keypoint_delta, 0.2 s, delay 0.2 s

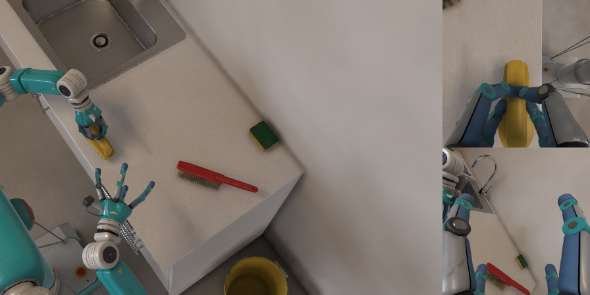R -125 1388 493, 20 7 98, 98 4 -21, 126, tips 0 -73 123, 72 0 123, 0 72 123, -72 0 123. L -244 1664 735, 32 85 -42, -17 -38 -91, 16, tips 0 6 120, 7 0 119, 0 -24 122, -24 0 123. Camera 1775, 9 92 39, 100 -9 0

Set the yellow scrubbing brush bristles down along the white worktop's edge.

R500500500 L500507500499505511495494483t500496498i492500495m500515493r516500493
